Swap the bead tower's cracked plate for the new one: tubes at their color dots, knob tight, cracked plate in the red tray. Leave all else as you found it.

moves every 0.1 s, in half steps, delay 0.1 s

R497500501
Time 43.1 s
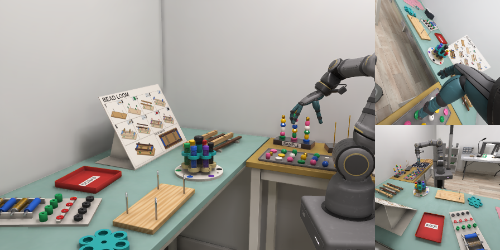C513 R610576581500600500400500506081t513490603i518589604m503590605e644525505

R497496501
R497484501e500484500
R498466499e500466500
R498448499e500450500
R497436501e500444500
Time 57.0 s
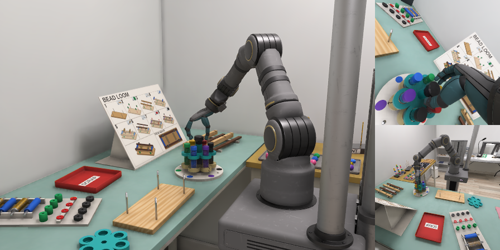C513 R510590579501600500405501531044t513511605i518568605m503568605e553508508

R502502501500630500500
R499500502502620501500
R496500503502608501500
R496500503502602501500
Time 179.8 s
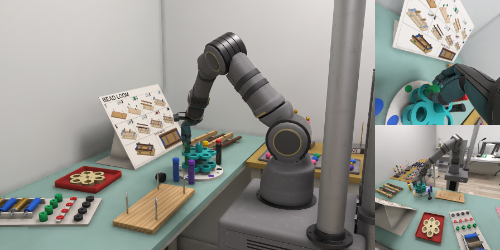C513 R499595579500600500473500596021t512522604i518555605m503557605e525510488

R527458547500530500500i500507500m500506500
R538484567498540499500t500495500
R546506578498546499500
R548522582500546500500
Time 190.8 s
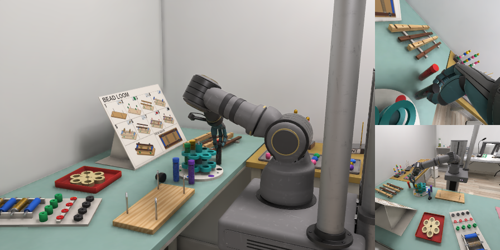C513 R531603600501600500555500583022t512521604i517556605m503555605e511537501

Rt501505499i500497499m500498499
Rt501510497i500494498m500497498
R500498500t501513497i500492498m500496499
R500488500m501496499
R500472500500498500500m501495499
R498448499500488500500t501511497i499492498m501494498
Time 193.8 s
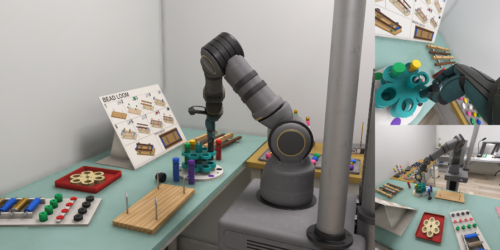C513 R521593580500600500508500600017t513524604i518554605m503553606e523510484

R500514500t501512497i499493498
Rt501513497i499492498m500495498
R500500500
hold
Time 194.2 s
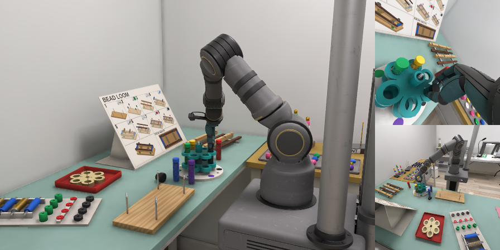C513 R521597580500600500508500600016t513524604i518553605m503553605e522511485

hold
Rt501508498i500495499m501496499
Rt500503500i500498500m500499500
Rt500499500i500501500m500501500
R500496500t500499500i500501500m500501500
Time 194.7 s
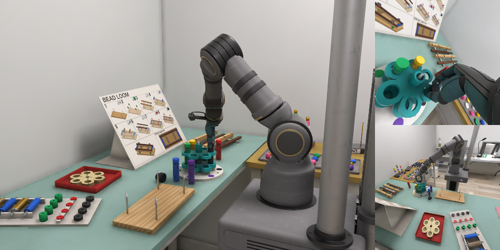C513 R521597580500600500508500600018t513523605i518554606m503553606e522511485

R500476500t500498500i500502500m500502500
R501454507500498500500t500498500i500503500m500503500
R510450535500484500500t500495500i500506500m500507500
R518464570500470500500t500494500i500507500m500508500
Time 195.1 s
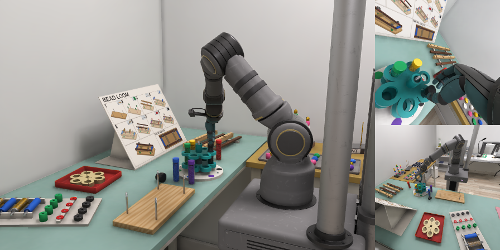C513 R521592580500600500507500600023t512521605i518556605m503556606e523510484

R529490601500460500500
R534512615500456500500e564520616
R537528619502454501500e563540622
R534536615502452501500
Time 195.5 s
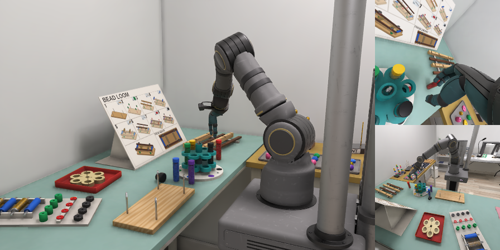C513 R526591596501600499485501599034t512516605i518563606m503563606e532510497

R531534602502452501500
R523528582502456501500
R515518552501470503500
R507510524501484503500
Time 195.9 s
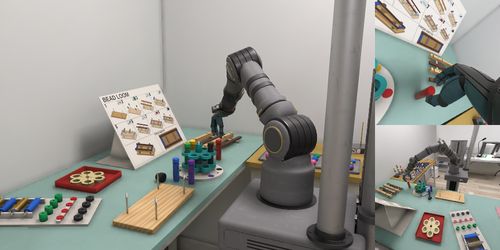C513 R531596612501600499460501592035t512516605i518563606m503563606e541519515

hold
hold
hold
R498514499
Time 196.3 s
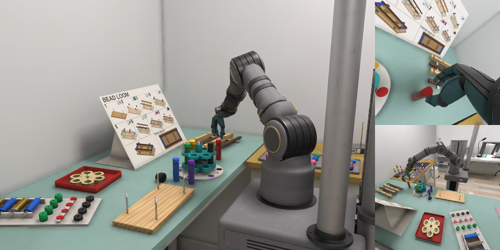C513 R532597614500600500456500590035t512516605i518563606m503563606e544522519

R498526499
R498534499
R498532499
R500522500
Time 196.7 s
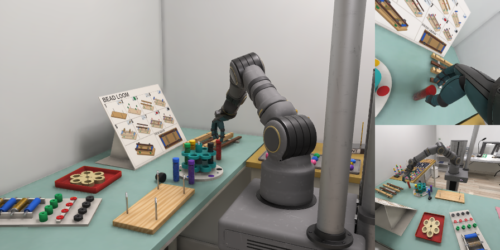C513 R531601614500600500456500590035t512516605i518563606m503563606e544523520

R500512500
hold
hold
hold
Rt500504500i500496500m501496500
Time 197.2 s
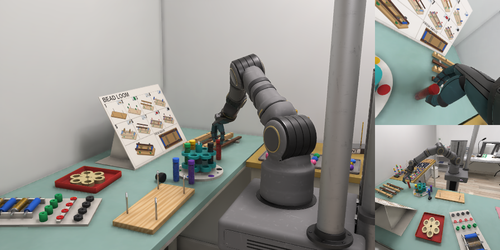C513 R531603614500600500456500590035t512516605i518563606m503563606e544524520

Rt500506500i500494500m501494500
Rt500506500
Rt500505500i500494500m500494500
Ri500498500m500497500
Rt500504499i499496499m500498499
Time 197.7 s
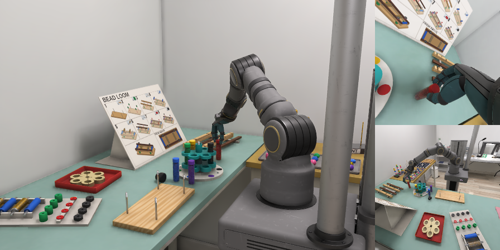C513 R531603614500600500456500590023t513521605i518557606m504557606e544524520

Rt501510497i499493498m500497498
Rt501514496i499490497m500495498
R500496500
R500486500
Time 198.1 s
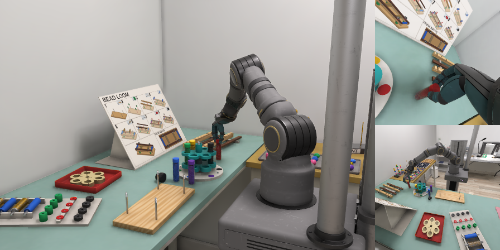C513 R531604614500600500456500590017t513525604i517554605m504555605e544524520

R500472500501498498500
R497448496501488498500
R492428489500478500500
R483410470500470500500
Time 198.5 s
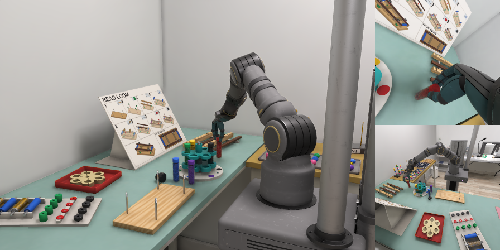C513 R531600614500600500454500589017t513524604i517554605m504554605e544523520

R467404448500466500500
R450414424500464500500
R440432410500464500500
R439454404500464500500
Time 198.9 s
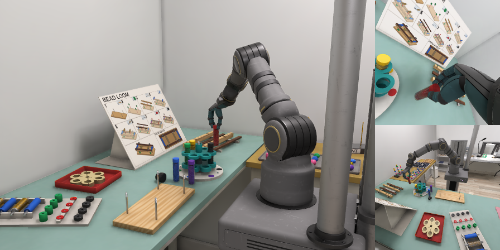C513 R527585607500600500439500579017t513524604i517554605m504554605e546514513

R443472409498466499500
R453496428498466499500
R467512452498468499500
R482516474499476502500
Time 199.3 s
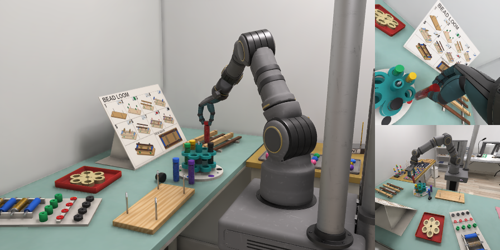C513 R517579592500600501424500565017t513524604i517554605m504554605e547506504

hold
hold
hold
hold
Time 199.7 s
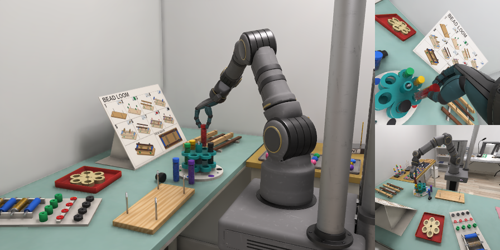C513 R515581589500600500418499557017t513524604i517554605m504554605e548506504

R500510500
R501522498
R501538498
R500550500e490514515
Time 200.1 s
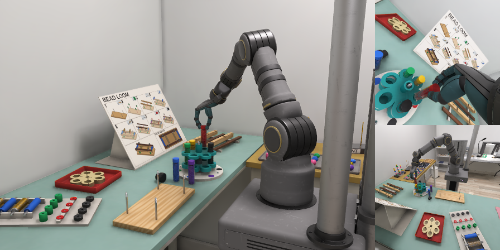C513 R515583589500600500418500557017t513524604i517554605m504554605e548506504

R500560500
R500562500
R500552500
R500536500
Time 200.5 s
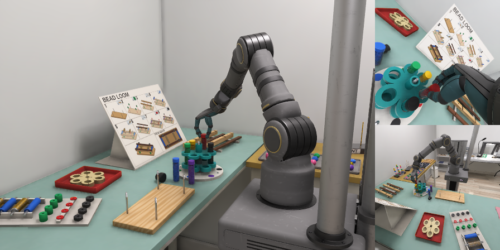C513 R515592588500600500418500557017t513524604i517554605m504554605e547509507

R498520499
R500508500
hold
hold
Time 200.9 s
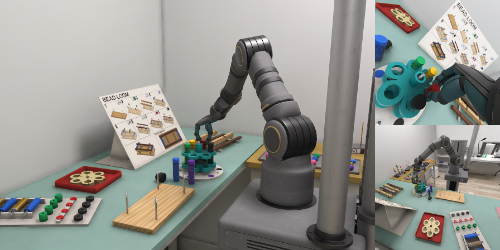C513 R515597588499600500418499557017t513524604i517554605m504554605e547510509

Rt500512497
hold
Rt500506499i500496499m500498500
Rt501500500i500499500m500499500
Rt500499500i500501500m500501500
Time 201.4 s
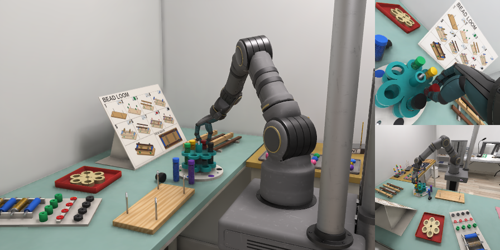C513 R515597588500600500418499557017t512524604i517554605m504554605e547511509

Rt500498500i500502500m500502500
R499488502t500498500i500503500m500503500
R500464500t500498500i500503500m500503500
R485448485501498498500t500494500i500507500m500506500
R465452456500494500500m500506500
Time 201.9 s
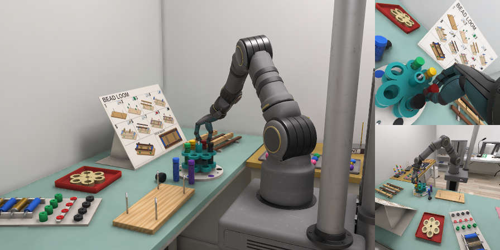C513 R516595589500600500418500557023t512521604i518557605m503557605e547510508

R441470429498490499500
R429486413498488499500
R425494408500486500500
R424500405500486500500
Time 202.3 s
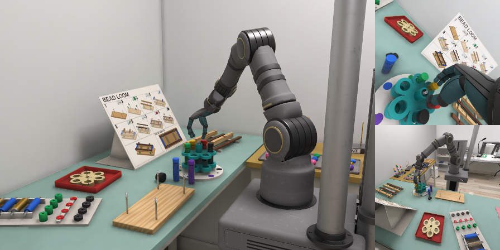C513 R508589579500600500415500553034t512516604i518563605m503563605e546505500

R426508406500486500500
R427522409498486499500
R440536423498486499500
R458548447500488500500
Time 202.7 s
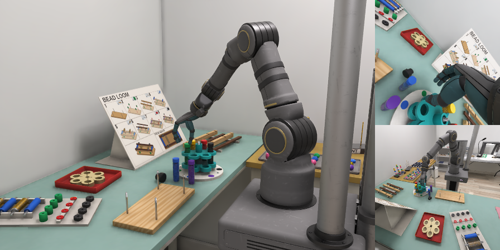C513 R495590563500600500411500546034t512516604i518563605m503563605e546501493

R475544470500490500500
hold
R496512495
hold
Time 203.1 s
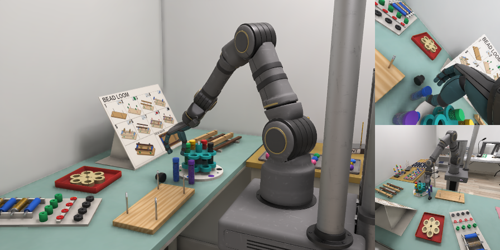C513 R490597556500600500409500541034t512516604i518563605m503563605e544502494

hold
hold
R501512503
R499526502
R499534502
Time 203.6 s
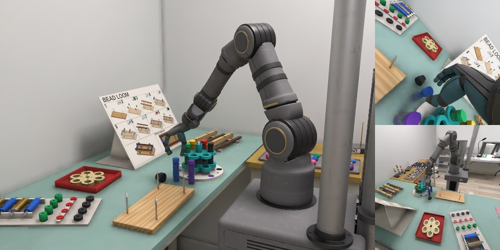C513 R490598556500600500408500540034t512516604i518563605m503563605e544502494

R500534500
R500522500
hold
hold
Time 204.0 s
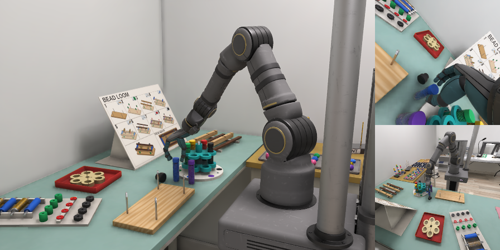C513 R490603556500600500408500540034t512516604i518563605m503563605e543504497

hold
R500500500t500503500i500497500m500497500
Rt500506500i500495500m500495500
hold
Rt500505500i500495500m500495500
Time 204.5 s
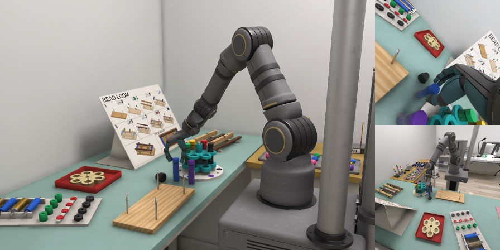C513 R490603556500600500408500540030t512518604i518561605m503561605e543504497

Rt500504500i500495500m500495500
Rt501500500i500499500m500499500
Rt501505499i500497499m500499499
Rt501509497i500495498m500498499
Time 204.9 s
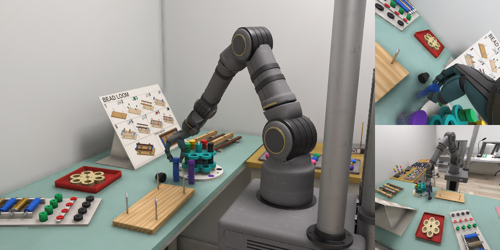C513 R490603556500600500408500540020t513523605i518556605m503556605e543504497

R499498502t500508498i500495499
R499488502t500505499i500497499m500499500
R500474500500498500500t500505499i500495499m500498500
R500450500500496500500t501507499
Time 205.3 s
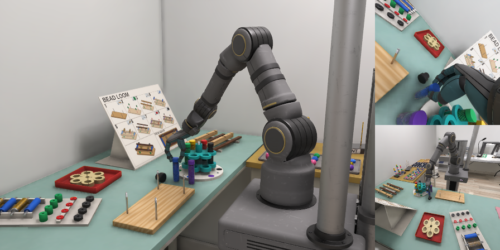C513 R490603556500600500408500540018t513525604i518555605m503556605e543504497

R500430500500492500500t501508498i499494499m500497499
R501406503500490500500t501509498
R506396506500490500500t501510497i499493498
R527404522500490500500t501511497i500492498m500497499
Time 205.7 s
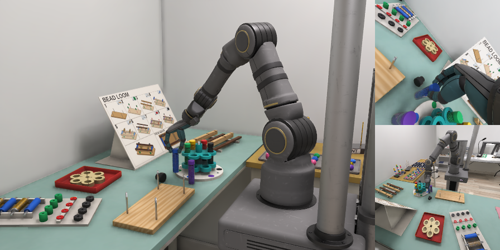C513 R490593556500600500407500537017t513525604i517555605m503555605e545501493

R549424539500490500500
R567462556498490499500t501512496i500491497m500495498
R570492559498488499500
R562512553500488500500
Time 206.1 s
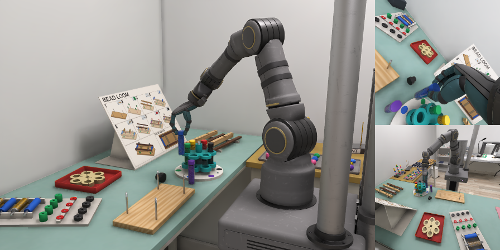C513 R496579561500600500405500531017t513525604i518555605m503555605e549499490

R547514540500490500500
R529510523
R513504510500496500500
hold
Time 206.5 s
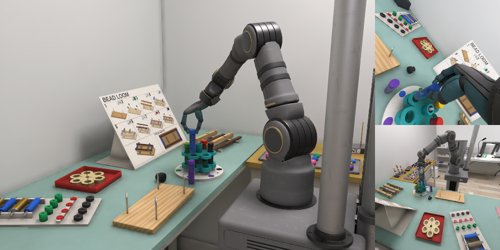C513 R505581569500600500403500526016t513525604i518554605m503554604e549502496

hold
hold
R497508501
R497518501
